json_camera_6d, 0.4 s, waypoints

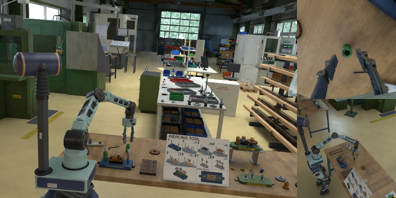R -158 322 2069, -6 97 22, -75 10 -65, 56. Base. Camera 906, 8 -97 -23
{"arm": {"position": [-0.158, 0.322, 2.069], "rotation": [0.658, 0.207, -0.724, -0.750, 0.097, -0.654], "gripper": 0.056}, "base": [0.000, 0.000, 0.000]}

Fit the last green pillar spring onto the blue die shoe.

{"arm": {"position": [-0.161, 0.349, 2.074], "rotation": [0.658, 0.207, -0.724, -0.750, 0.101, -0.653], "gripper": 0.040}, "base": [0.000, 0.000, 0.000]}
